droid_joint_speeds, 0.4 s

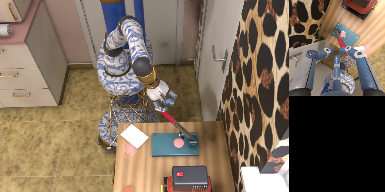R joints -42 32 -38 58 39 90 102, 539 280 366, 1 35 -94, 0 -94 -35, 18, tips 0 -17 146, 15 8 147, -14 9 146. Torso joints 527. Camera 1275 257 1388, -61 -6 -79, -1 100 -6

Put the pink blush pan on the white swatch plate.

[0.32, -0.25, 0.07, 0.69, 0.21, -0.23, -0.64, 0.88, 0.000, 0.000, 0.000, 0.000, 0.000, 0.000, 0.000, 0.000, 0.000, 0.000]
